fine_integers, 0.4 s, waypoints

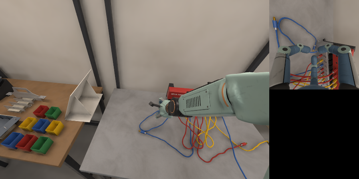R 493 121 1035, 58 15 -80, 69 -62 38, 23, tips 0 -20 133, 17 10 133, -17 10 133. Base. Camera 53 222 1565, 75 11 -66, 14 -99 0
49268,12051,103539,25458,13017,9228,2338,0,-1956,13283,1731,956,13260,-1702,1001,13308,0,0,0

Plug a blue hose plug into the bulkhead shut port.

49447,13907,102619,21747,18268,7280,2345,0,-1957,13284,1749,1006,13336,-1707,1014,13301,-10,-3,0
